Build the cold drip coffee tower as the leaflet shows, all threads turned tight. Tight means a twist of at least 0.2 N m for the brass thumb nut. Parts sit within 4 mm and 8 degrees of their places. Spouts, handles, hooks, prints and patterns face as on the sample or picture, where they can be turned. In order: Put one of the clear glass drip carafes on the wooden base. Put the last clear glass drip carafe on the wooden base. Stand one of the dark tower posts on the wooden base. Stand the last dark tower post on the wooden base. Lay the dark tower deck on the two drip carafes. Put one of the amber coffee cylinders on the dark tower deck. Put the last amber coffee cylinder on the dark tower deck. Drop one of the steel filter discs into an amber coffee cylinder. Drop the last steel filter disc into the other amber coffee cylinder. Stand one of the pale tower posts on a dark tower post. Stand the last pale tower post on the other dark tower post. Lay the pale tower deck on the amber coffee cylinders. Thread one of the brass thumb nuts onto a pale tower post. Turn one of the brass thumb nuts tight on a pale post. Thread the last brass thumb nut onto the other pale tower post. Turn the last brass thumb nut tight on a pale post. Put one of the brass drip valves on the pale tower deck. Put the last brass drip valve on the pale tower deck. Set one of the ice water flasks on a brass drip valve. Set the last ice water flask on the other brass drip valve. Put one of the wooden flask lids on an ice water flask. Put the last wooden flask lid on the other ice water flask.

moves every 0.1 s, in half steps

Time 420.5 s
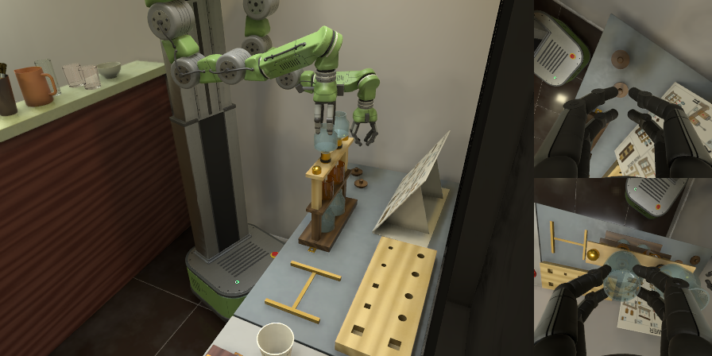C530 R542625536500600500524500597030t519476646i518522646m482527646r482470646e473581566 L593680619500600500600500499014t518515647i518485647m482485646r482515646e521614647

R496500500t500499500i500501500m500501500r500499500
Rt500498500i500501500m500501500r500499500
Rt500498500i500502500m500502500r500498500
Rt499490500i500512500m500509500r500492500
Rt499490500i500515499m500509500r500490500
Rt499493500i500510500m500505500r500494500
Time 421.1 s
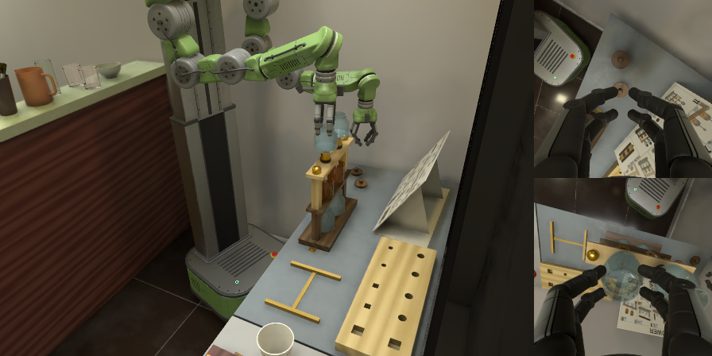C530 R542625536500600500524500597048t519468646i518532646m482534646r482464646e473581566 L593680619500600500600500499014t518515647i518485647m482485646r482515646e521614647

Ri500503500m500501500r500499500
Rr500503500
Rr500504500
hold
hold
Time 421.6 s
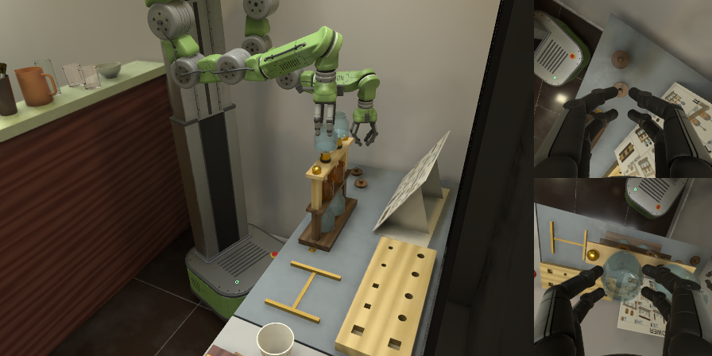C530 R542625536500600500524500597053t518465646i518535646m482535646r482464646e473581566 L593680620500600500600500499014t518515647i518485647m482485646r482515646e521614647

R496478500 L496516492t500506500i500494500m500494500r500506500
R494458500 L494536484500498500500t500511500i500489500m500488500r500511500
R488458494 L493554476t500516500i500484500m500484500r500516500
R476470487 L491566470t500517500i500482500m500482500r500518500
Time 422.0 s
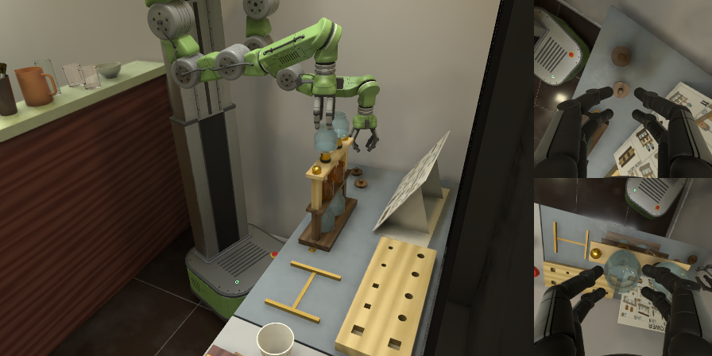C530 R541618535500600500524500597053t518465646i518535646m482535646r482465646e473577566 L593687616500600500600500500034t518525647i518476647m482475646r482525646e522616645

R451486473 L491574468500498498500t500515500i500483500m500484500r500516500
R431502462 L491572468498496498500t500510500m500489500
R417520454 L491560472
R413532452 L493544480
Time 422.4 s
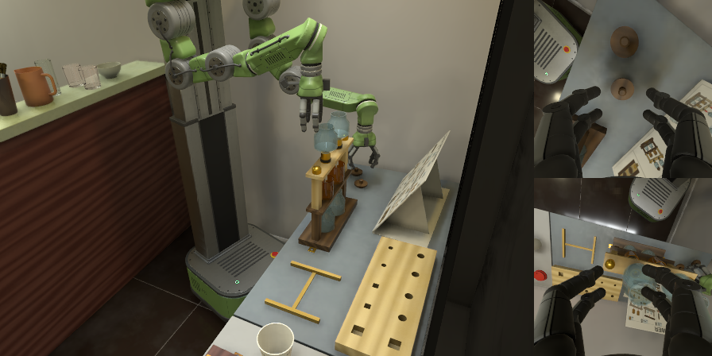C530 R529619528501600500524500597053t518465646i518535646m482535646r482465646e464579565 L591703610500600500600500501065t518540647i518460647m482460647r482540646e524618642

R415544454 L494528488
R419550456 L496518492500498500500
R423554456 L498508496
R423554456
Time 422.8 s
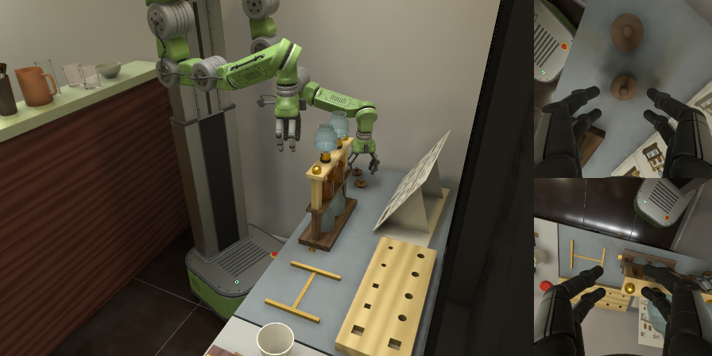C530 R513628519501600500524500597053t518465646i518535646m482535646r482465646e453586565 L591707607500600500600500502066t518541647i518459647m482460646r482540646e526619641

R423554458
R423554458
R423554456
R421554456
